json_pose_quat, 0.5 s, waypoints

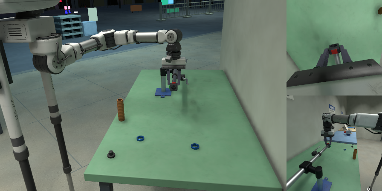R 758 197 173, 1 -6 -100, -100 0 -1, 37. Base. Camera 794 -946 578, -15 91 -38, 99 15 -4
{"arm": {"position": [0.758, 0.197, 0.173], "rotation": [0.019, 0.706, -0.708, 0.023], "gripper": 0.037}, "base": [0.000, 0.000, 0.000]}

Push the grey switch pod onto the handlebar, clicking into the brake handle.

{"arm": {"position": [0.759, 0.280, 0.173], "rotation": [-0.001, 0.706, -0.708, 0.000], "gripper": 0.000}, "base": [0.000, 0.000, 0.001]}
